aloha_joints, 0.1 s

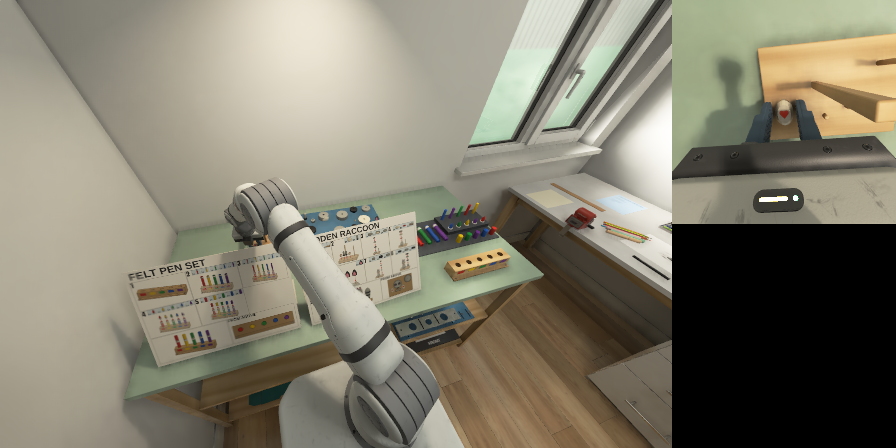R joints -23 58 73 -13 38 44, 720 254 40, 24 -4 -97, -19 -98 0, 29. Torso joints 538. Base. Camera 3 125 755, 70 -23 -68, -31 -95 0
[-0.410, 1.004, 1.282, -0.220, 0.663, 0.763, 0.26, 0.538, 0.000, 0.000, 0.000]

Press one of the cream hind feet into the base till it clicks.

[-0.410, 0.990, 1.284, -0.217, 0.675, 0.759, 0.26, 0.538, 0.000, 0.000, 0.000]
